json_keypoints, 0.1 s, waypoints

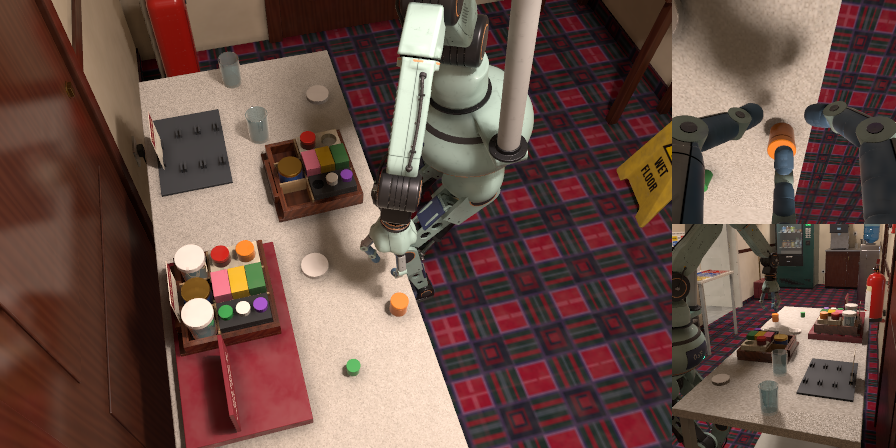R 241 423 101, 0 0 -100, -92 39 0, 40, tips 0 -28 147, 24 14 146, -24 14 146. Base. Camera 502 1058 1260, -12 -54 -83, -97 23 0
{"arm": {"points": [241.2, 423.7, 220.7, 268.8, 411.8, 100.7, 213.6, 434.9, 100.7], "thumb": [0.0, -28.2, 146.7], "index": [23.8, 14.1, 146.4], "middle": [-24.2, 13.9, 146.4]}, "base": [0.0, 0.0, 0.000]}

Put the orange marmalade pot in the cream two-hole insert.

{"arm": {"points": [233.2, 490.4, 207.1, 261.9, 481.3, 87.1, 205.1, 501.1, 87.1], "thumb": [0.0, -28.4, 146.8], "index": [24.1, 14.4, 146.5], "middle": [-24.5, 14.1, 146.5]}, "base": [-0.6, 0.5, 0.000]}
